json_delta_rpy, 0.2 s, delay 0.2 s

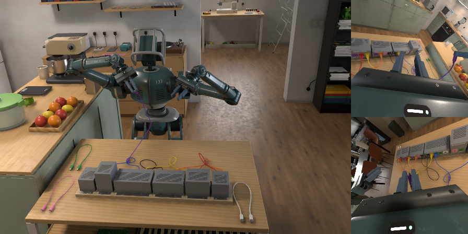R 437 -23 414, 61 52 -59, 30 -85 -44, 11. L 460 197 388, 73 -55 -40, -48 -84 26, 28. Base. Camera 1986 354 1020, -89 -10 -44, -9 100 -4

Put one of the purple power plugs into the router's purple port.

{"right": {"position": {"x": -0.3, "y": 49.5, "z": 43.5}, "rotation": {"roll": 5.3, "pitch": -4.2, "yaw": 1.2}, "grip": 0.00}, "left": {"position": {"x": -25.1, "y": -0.3, "z": 41.1}, "rotation": {"roll": -3.5, "pitch": -5.6, "yaw": -2.9}}}
